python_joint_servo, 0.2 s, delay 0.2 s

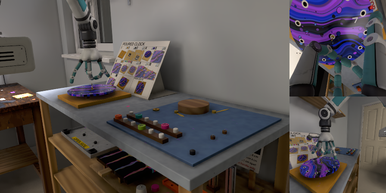R joints -38 46 91 0 43 129, 523 356 103, 0 -1 -100, -2 -100 1, 16, tips 0 -16 132, 100 -33 140, 9 13 132, -9 13 132, -93 -30 143. Torso joints 803. Base. Camera 19 -708 295, 59 77 -24, 79 -61 -4
arm.servo_j([-0.655, 0.805, 1.594, -0.007, 0.750, 2.250])
arm.gripper.move(0.016)
arm.move_thumb(0.000, -0.016, 0.132)
arm.move_index(0.100, -0.033, 0.140)
arm.move_middle(0.009, 0.013, 0.132)
arm.move_ring(-0.009, 0.013, 0.132)
arm.move_little(-0.093, -0.030, 0.143)
torso.move(0.803)
base.move(0.000, 0.000, 0.000)

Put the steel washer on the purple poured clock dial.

arm.servo_j([-0.697, 0.889, 1.479, 0.000, 0.774, 2.286])
arm.gripper.move(0.000)
arm.move_thumb(0.000, -0.013, 0.130)
arm.move_index(0.102, -0.034, 0.138)
arm.move_middle(0.008, 0.010, 0.130)
arm.move_ring(-0.007, 0.011, 0.130)
